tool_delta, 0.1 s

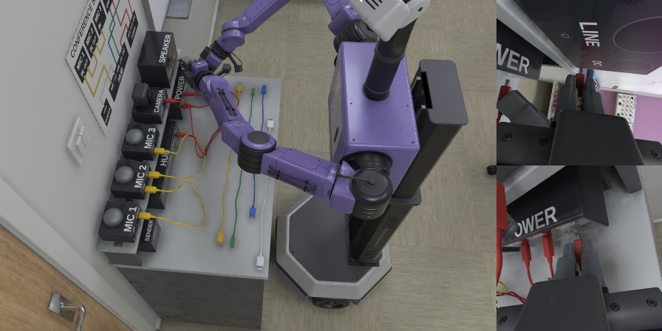R -194 1215 1069, -63 71 -31, 8 45 89, 11. L -224 1122 1061, -53 25 81, 3 -95 31, 11. Base. Camera 1271, -1 86 51, 100 1 0

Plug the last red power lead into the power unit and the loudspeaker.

R507500505500500500489 L507500505500500500489 B500500500
